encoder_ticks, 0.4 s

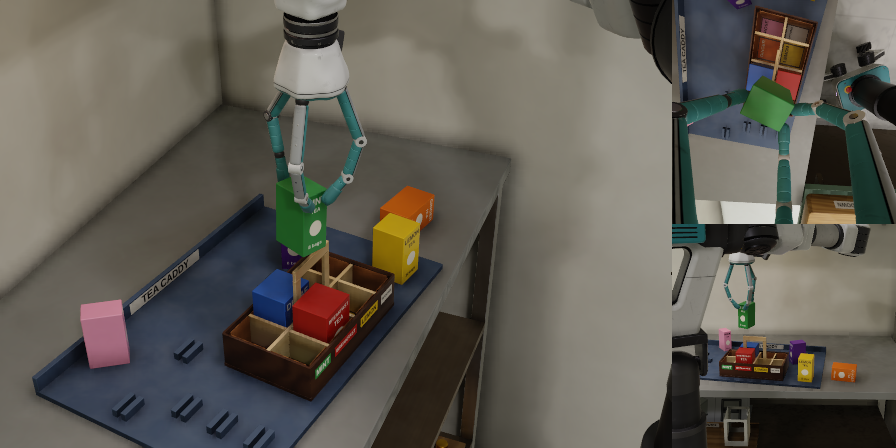R joints 65 74 -59 118 -93 99 94, 389 -313 262, 0 0 -100, -60 80 0, 44, tips 0 -54 200, 14 8 200, -14 8 199. Torso joints 454. Base. Camera 445 659 869, -7 -83 -55, -100 9 0
2782,2894,1382,3391,986,3174,3122,44,0,-54,200,14,8,200,-14,8,199,454,0,0,2048

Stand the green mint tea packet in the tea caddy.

2717,2796,1328,3393,884,3115,3016,29,0,-47,200,12,4,199,-11,3,198,454,0,0,2048
